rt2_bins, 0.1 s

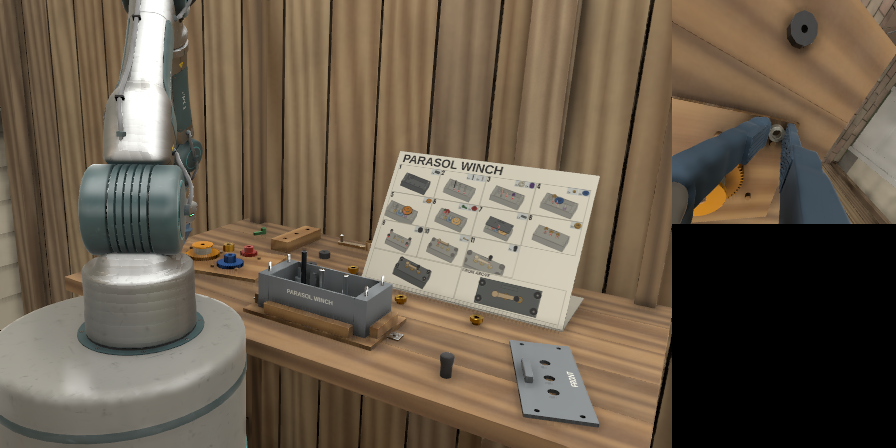R 299 428 20, -11 23 -97, -42 87 25, 18. Base. Camera -350 -740 465, 70 67 -27, 70 -72 4

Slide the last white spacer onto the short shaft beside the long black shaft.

0 129 123 138 128 128 125 211 128 128 128
